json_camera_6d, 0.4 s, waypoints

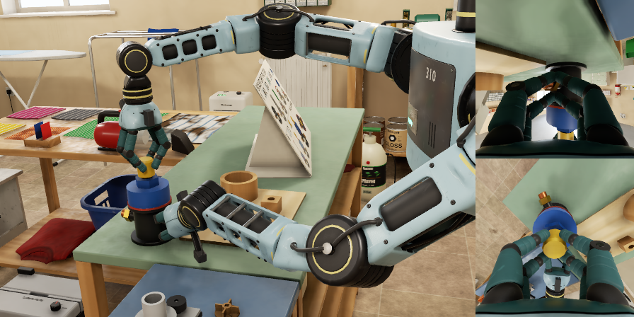R -197 9 1134, 5 94 33, 82 -22 53, 12, tips 19 -14 129, 19 14 129, -19 13 129, -19 -14 130. L -134 142 1122, -35 28 89, -89 19 -41, 0, tips 19 6 129, 19 -5 127, -19 -5 127, -19 5 128. Base. Camera 548, -5 -94 -33
{"right": {"position": [-0.197, 0.009, 1.134], "rotation": [-0.568, -0.244, 0.786, 0.821, -0.223, 0.525], "gripper": 0.012, "thumb": [0.019, -0.014, 0.129], "index": [0.019, 0.014, 0.129], "middle": [-0.019, 0.013, 0.129], "ring": [-0.019, -0.014, 0.130]}, "left": {"position": [-0.134, 0.142, 1.122], "rotation": [0.284, 0.942, -0.178, -0.891, 0.191, -0.411], "gripper": 0.000, "thumb": [0.019, 0.006, 0.129], "index": [0.019, -0.005, 0.127], "middle": [-0.019, -0.005, 0.127], "ring": [-0.019, 0.005, 0.128]}, "base": [0.000, 0.000, 0.000]}

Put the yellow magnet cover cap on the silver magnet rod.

{"right": {"position": [-0.198, 0.012, 1.135], "rotation": [-0.677, -0.209, 0.706, 0.734, -0.255, 0.629], "gripper": 0.026, "thumb": [0.019, -0.023, 0.131], "index": [0.019, 0.022, 0.131], "middle": [-0.019, 0.022, 0.131], "ring": [-0.019, -0.022, 0.131]}, "left": {"position": [-0.135, 0.142, 1.123], "rotation": [0.285, 0.942, -0.178, -0.891, 0.192, -0.411], "gripper": 0.000, "thumb": [0.019, 0.003, 0.128], "index": [0.019, -0.001, 0.126], "middle": [-0.019, -0.001, 0.126], "ring": [-0.019, 0.000, 0.126]}, "base": [0.000, 0.000, 0.000]}
